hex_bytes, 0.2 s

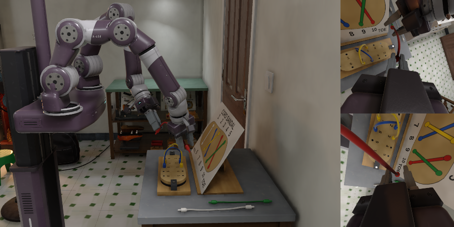R 56 444 1109, 19 93 30, 81 -32 50, 34. L -55 386 1161, 43 73 -53, -50 -30 -81, 12. Base. Camera 1433, 0 27 96, 100 1 0

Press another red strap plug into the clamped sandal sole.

800800800800800800A27800800800800800800FFF800800800
